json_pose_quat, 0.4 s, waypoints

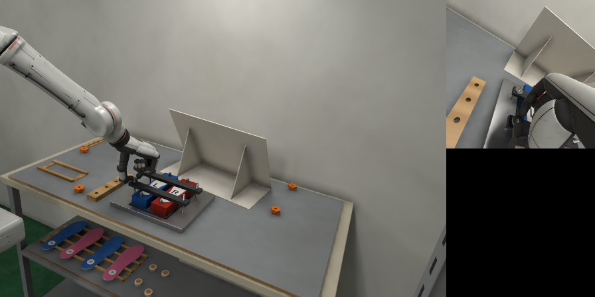R 490 -258 91, 1 1 -100, 97 -23 1, 5, tips 24 46 155, 26 83 157, 9 64 90, -15 61 81, -31 59 73. Base. Camera -339 -911 683, 85 36 -39, 43 -90 11
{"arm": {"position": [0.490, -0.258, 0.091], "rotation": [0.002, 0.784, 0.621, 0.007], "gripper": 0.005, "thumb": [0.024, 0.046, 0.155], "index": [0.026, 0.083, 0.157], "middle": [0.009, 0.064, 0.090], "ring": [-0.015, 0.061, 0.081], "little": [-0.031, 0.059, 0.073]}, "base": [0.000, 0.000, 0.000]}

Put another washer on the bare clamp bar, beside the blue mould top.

{"arm": {"position": [0.490, -0.258, 0.083], "gripper": 0.000, "thumb": [0.025, 0.049, 0.154], "index": [0.026, 0.080, 0.155], "middle": [0.009, 0.063, 0.094], "ring": [-0.015, 0.059, 0.084], "little": [-0.030, 0.057, 0.076]}}
